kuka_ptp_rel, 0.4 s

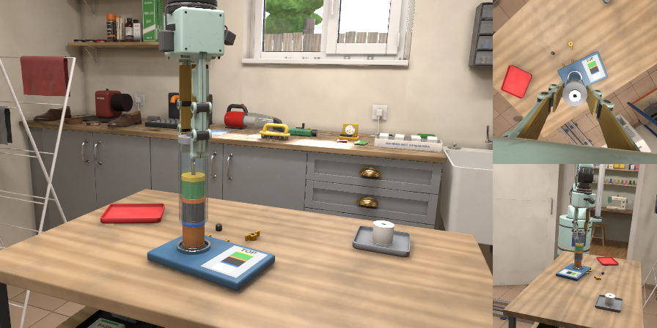R joints 15 32 110 0 37 -31, 714 -188 1091, 0 0 -100, 27 -96 0, 57. Torso joints 220. Base. Camera 689 -975 1220, 16 96 -21, 99 -16 3

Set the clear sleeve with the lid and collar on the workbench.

PTP_REL {A1 0.00, A2 -5.13, A3 -3.69, A4 0.02, A5 8.83, A6 -0.02}
GRIP(51.4)
